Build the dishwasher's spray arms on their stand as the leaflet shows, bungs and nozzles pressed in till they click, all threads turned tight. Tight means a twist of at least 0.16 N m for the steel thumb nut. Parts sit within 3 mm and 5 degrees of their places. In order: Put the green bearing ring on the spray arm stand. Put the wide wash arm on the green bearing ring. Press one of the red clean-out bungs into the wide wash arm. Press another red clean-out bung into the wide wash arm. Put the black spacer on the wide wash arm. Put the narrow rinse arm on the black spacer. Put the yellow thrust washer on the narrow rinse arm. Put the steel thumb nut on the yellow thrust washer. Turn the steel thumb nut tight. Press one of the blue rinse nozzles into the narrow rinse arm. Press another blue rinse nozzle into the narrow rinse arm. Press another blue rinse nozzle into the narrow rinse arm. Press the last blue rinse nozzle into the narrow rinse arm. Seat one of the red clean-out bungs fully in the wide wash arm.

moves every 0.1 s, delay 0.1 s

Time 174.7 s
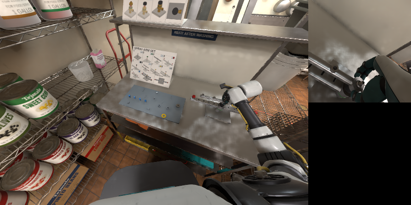C548 R622631364501600501541499591029t515522624i524566625m506566625r490542556l478542551e608601262

R499486500t500492500i500511500m500511500r500499502l500499501
R496474499i500510500r501497503l500498505
R486467498500495500500t500498500m500506500r500499506l500499504
R473467497500490500500r500500504l501498504
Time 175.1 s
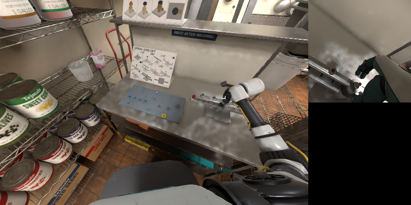C548 R621626364501600501541499591045t514515624i524575625m506576625r490540558l478540553e609599263

R462480496500486500500r500500503l501499504
R456495495499484500500r500500502l501499504
R453505495499482501500r500500502l500500502
R452507496500482501500r500500502l500500501
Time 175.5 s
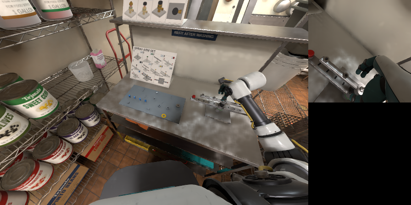C548 R608619363501600501524499597046t514516624i524577625m506577625r490540563l479539558e610597263

R452507496500482500500r500500502
R452507496500482500500
R452506496499482500500
R452506496499482500500
